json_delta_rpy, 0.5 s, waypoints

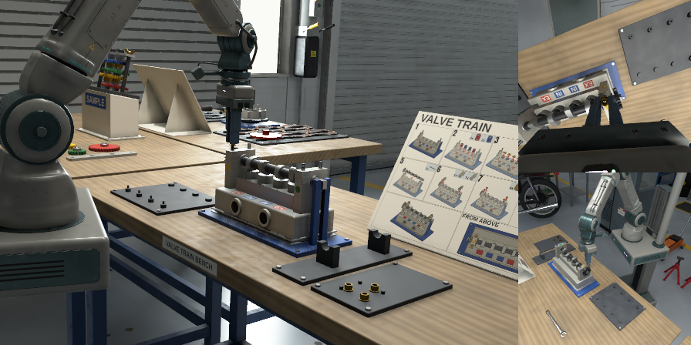R 493 262 1009, -1 -1 -100, -8 100 -1, 12. Base. Camera 50 -1123 1244, 34 92 -21, 94 -34 4

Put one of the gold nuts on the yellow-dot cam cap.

{"arm": {"position": {"x": -0.1, "y": 0.2, "z": -7.6}, "rotation": {"roll": 0.2, "pitch": -0.2, "yaw": -1.0}, "grip": 0.00}, "base": {"forward": -0.1, "left": 0.0, "turn_left": 0.0}}
